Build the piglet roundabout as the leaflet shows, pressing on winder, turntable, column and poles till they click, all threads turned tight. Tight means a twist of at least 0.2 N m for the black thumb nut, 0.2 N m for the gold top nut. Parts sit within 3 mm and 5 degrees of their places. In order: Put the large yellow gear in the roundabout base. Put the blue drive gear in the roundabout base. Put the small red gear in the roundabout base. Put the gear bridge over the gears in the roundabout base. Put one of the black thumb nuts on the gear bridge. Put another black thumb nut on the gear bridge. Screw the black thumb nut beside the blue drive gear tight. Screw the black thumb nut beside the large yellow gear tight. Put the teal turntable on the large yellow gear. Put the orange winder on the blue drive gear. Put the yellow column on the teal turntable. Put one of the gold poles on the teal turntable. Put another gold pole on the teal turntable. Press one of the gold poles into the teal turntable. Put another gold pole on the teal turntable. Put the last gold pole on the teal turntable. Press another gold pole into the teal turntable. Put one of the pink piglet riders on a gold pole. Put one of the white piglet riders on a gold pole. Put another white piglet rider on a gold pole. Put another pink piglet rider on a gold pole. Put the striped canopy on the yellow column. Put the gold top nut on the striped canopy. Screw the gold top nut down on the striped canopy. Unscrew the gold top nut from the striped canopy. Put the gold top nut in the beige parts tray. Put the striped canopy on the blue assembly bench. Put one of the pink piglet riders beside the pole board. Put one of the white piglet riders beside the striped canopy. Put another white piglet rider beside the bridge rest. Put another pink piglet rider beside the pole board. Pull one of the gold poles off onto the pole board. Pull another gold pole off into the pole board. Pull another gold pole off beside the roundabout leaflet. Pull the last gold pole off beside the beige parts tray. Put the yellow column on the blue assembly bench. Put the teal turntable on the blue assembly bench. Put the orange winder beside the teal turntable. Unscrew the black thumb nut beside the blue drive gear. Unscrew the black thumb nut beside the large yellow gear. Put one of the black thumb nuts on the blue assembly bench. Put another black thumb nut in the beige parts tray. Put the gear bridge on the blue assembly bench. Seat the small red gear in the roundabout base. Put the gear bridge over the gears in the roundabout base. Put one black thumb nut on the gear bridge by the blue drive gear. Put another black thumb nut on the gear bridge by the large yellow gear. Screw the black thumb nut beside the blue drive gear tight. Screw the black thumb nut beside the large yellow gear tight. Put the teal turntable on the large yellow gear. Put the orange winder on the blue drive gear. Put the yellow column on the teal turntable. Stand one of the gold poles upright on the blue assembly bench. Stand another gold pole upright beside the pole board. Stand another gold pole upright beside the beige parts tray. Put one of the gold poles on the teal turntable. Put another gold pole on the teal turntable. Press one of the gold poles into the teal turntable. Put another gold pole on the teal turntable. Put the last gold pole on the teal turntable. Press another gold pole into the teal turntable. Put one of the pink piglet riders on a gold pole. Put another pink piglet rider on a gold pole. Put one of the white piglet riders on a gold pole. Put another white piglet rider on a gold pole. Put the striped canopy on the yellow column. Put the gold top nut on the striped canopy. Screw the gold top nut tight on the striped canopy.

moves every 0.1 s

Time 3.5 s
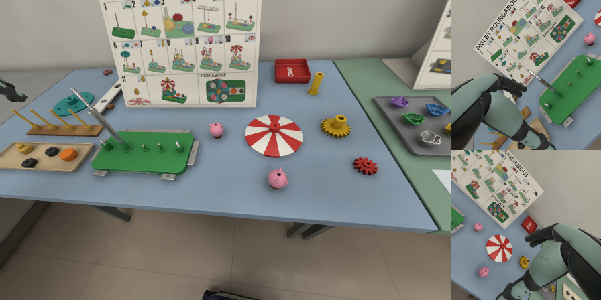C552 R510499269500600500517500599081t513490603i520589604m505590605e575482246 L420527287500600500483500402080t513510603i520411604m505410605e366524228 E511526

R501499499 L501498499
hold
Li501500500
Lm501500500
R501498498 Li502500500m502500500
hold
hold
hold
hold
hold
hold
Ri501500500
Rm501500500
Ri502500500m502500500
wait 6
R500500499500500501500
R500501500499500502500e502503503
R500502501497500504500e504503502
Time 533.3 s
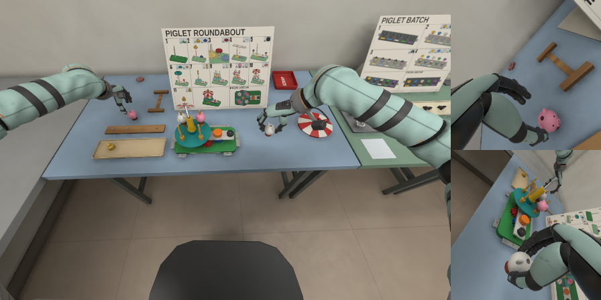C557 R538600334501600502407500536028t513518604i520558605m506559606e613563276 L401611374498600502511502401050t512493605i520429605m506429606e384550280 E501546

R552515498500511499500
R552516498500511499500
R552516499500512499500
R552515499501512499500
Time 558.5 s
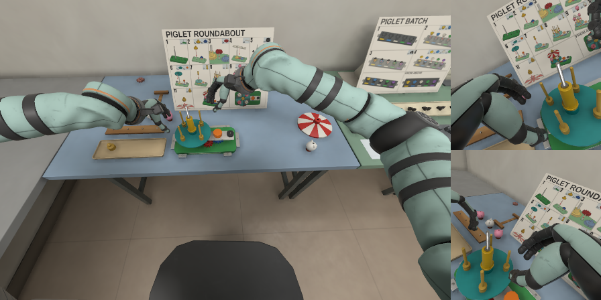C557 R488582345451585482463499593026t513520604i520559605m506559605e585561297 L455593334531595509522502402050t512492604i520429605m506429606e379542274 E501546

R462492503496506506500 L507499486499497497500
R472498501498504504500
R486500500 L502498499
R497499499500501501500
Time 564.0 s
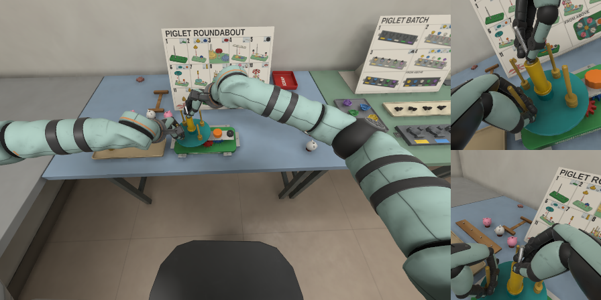C557 R470591343445582483469499595000t513532604i520543605m505544605e569568299 L462609333533594508523500403000t509466602i518461602m505445606e385553280 E501546

hold
L500497499t505483493i500502499m500516493
L501497499t499500500i500501500m499500500
Lt500501500i500499500m499499500
Lt500501499i500498500m500498500
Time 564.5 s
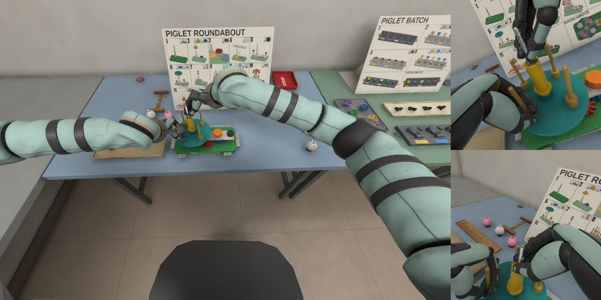C557 R470591343445582483469498595000t513532604i520543605m505544605e569568299 L463608334534594508523500403004t509468603i518460602m504443607e385553280 E501546

Lt501501499i500497500m500498500
Lt500502499i500497500m500498499
L500500499t501510501i501486502m500493499
L500501499t502511502i501484503m501494499
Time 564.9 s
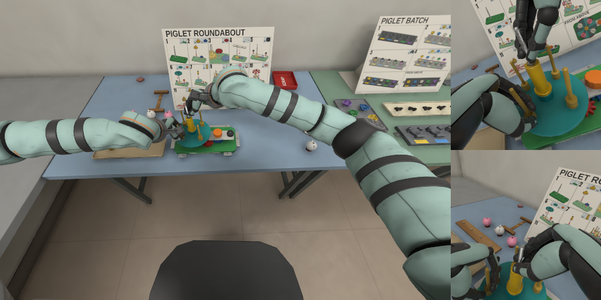C557 R470591344445582483469498595000t513532604i520543605m505544605e569568299 L463609334534594508523500403015t509473603i519452603m504439606e385553280 E501546

L500500499t503510502m501498500
Li501492501m501502500
Lm501503500
hold
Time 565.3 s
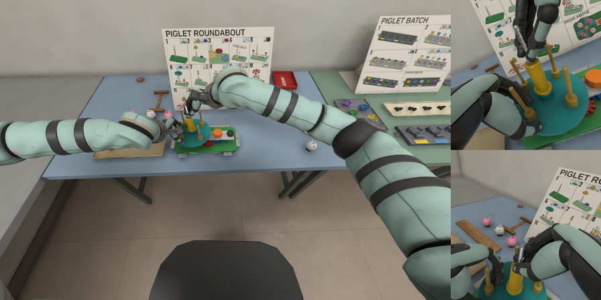C557 R470591344445582483469498595000t513532604i520543605m505544605e569568299 L462609334534594508523500403028t512480604i520441605m505439606e385553280 E501546

L500499499500500501500t501500500i500500501m500502499
L500499500499500503500m500502500
L500500501498500506500i500501500
L500501501498500510500
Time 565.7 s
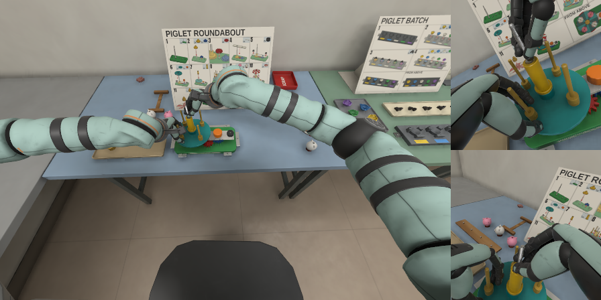C557 R470591344445582483469498595000t513532604i520543605m505544605e569568299 L462610334527596506523500403026t513480604i520442606m505441605e386553282 E501546

L500502501498500511500
L501502501497500510500
L500500501498500508500
L500499500499500505500
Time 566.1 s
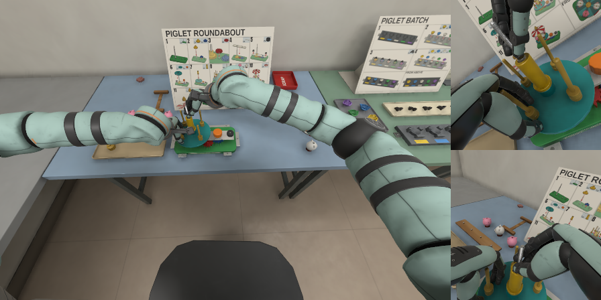C557 R470591343445582483469499595000t513532604i520543605m505544605e569568299 L461611335514599503523500403026t513480604i520442605m505441605e390552286 E501546

hold
R499505497
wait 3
L500500499
hold
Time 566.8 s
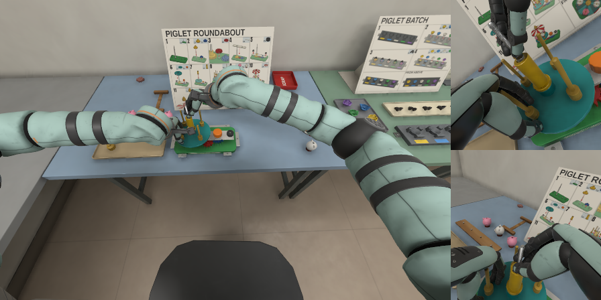C557 R470591344445582483469498595000t513532604i520543605m505544605e569568299 L461611335513599503523500403026t513480604i520442605m505441605e391552287 E501546

hold
Lt500498500i500502500m500503500
Lt500496500i500505500m500505500
Lt500496500m500505500
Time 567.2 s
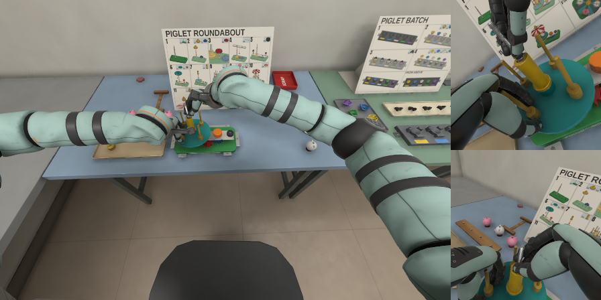C557 R470591344445582483469498595000t513532604i520543605m505544605e569568299 L461611335513599503523500403021t513478604i520445605m506445605e391552287 E501546

Lt500496500i500505500m500505500
Lt500496500i500505500m500505500
Lt500501500i500505500m499500500
Li500505500m500499500
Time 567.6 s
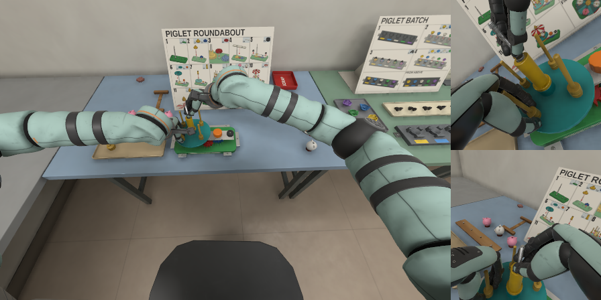C557 R470591344445582483469498595000t513532604i520543605m505544605e569568299 L461611334513599503523500403014t513476604i520450605m505448605e391552287 E501546

L500499500i500505500m500498500
Lt500495499i499502499m500502499
Lt501486497i498505498m500506498
hold
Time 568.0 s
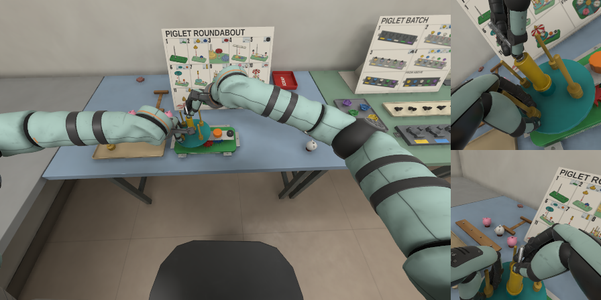C557 R470591344445582483469498595000t513532604i520543605m505544605e569568299 L461611335513599503523500403010t512474604i520451605m505451604e391552287 E501546

Lt501490497
Lt502489497i499510497m500504499
Lt503486496i499511496m499505498
Lt503484494i498512495m499506497
hold
Lt503483494i497512495m500505498
